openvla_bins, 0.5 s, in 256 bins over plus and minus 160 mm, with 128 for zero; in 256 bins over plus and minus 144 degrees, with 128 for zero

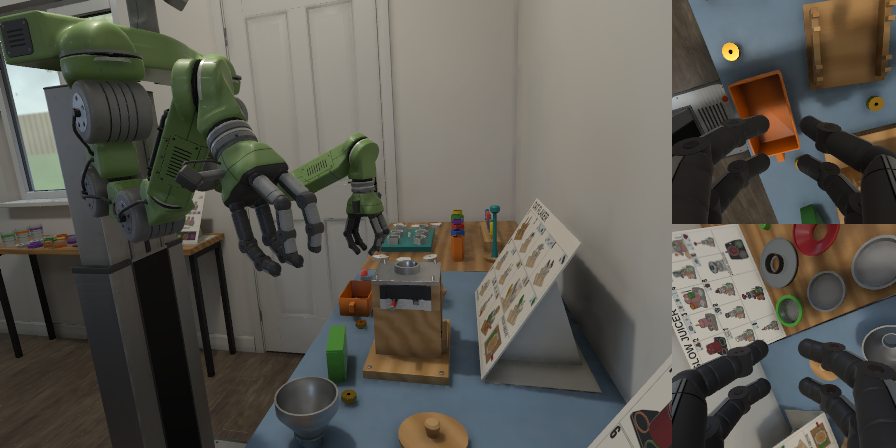R -52 35 496, 49 84 -23, -55 50 67, 24, tips 18 -20 146, 18 20 147, -18 20 146, -18 -20 147. L 83 63 1102, 9 97 21, 84 4 -54, 24, tips 19 20 146, 18 -20 146, -18 -20 147, -18 20 146. Base. Camera 466, -8 -97 -21

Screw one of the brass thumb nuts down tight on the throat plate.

128 128 128 128 128 128 48 128 128 128 128 128 128 128 128 128 128 128 128 112 163 216 126 103 123 48 128 128 128 128 128 128 128 128 128 128 128 128 128 128 128
